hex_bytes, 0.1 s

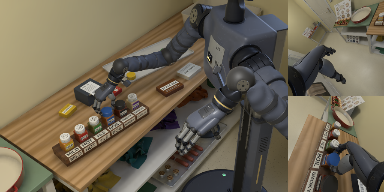R -248 1120 1365, 1 100 0, -88 0 -47, 44, tips 14 17 124, 24 75 125, 7 75 125, -10 43 56, -22 42 51. L 106 774 783, 0 100 0, 96 0 28, 96, tips 15 12 123, 21 -106 124, 4 -106 125, -13 -107 122, -28 -104 102. Base. Camera 1238, -4 61 79, 100 6 0

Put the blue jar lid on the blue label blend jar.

7FB7FD8027FE7EFAC5B2C800800800800800800800800800800800800800800800800800800800800800000800800800800800800800800800800800800800800800800800800
